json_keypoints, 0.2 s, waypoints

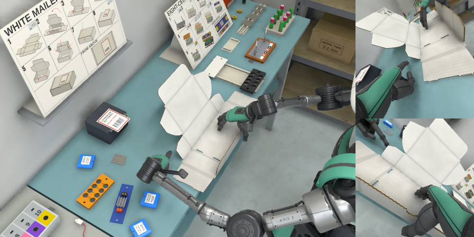R 480 -35 868, -2 -1 -100, 100 0 -2, 91, tips 17 -4 124, 21 102 125, 4 102 125, -13 103 122, -28 102 104. L 608 260 847, -1 0 -100, -39 92 1, 0, tips 26 -84 87, 27 -143 97, 6 -40 64, -9 -37 58, -21 -38 54. Base. Camera 143 902 2062, 35 -56 -75, -85 -52 -1
{"right": {"points": [483.0, -33.9, 988.4, 424.7, -34.7, 869.7, 536.0, -34.7, 867.2], "thumb": [17.2, -4.2, 123.8], "index": [20.9, 102.0, 125.1], "middle": [4.0, 102.4, 125.3], "ring": [-12.7, 102.8, 121.6], "little": [-28.0, 102.1, 103.6]}, "left": {"points": [609.7, 259.7, 967.2, 604.6, 269.1, 847.3, 612.4, 250.6, 847.2], "thumb": [26.4, -83.5, 87.5], "index": [26.9, -143.5, 96.9], "middle": [5.5, -40.0, 64.0], "ring": [-9.5, -37.3, 58.3], "little": [-20.9, -37.8, 54.4]}, "base": [0.0, 0.0, 0.000]}

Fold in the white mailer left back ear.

{"right": {"points": [486.2, -33.9, 978.6, 423.9, -35.4, 861.8, 535.4, -35.1, 855.7], "thumb": [17.0, -4.3, 123.8], "index": [21.8, 102.2, 125.4], "middle": [5.0, 102.6, 126.6], "ring": [-12.8, 103.2, 121.1], "little": [-28.0, 102.3, 103.5]}, "left": {"points": [607.2, 250.7, 965.4, 601.9, 260.0, 845.4, 609.6, 241.6, 845.3], "thumb": [26.8, -83.2, 87.6], "index": [27.1, -143.1, 97.1], "middle": [5.5, -39.4, 64.4], "ring": [-9.8, -37.3, 59.4], "little": [-20.1, -37.2, 55.0]}, "base": [0.4, 0.2, 0.000]}
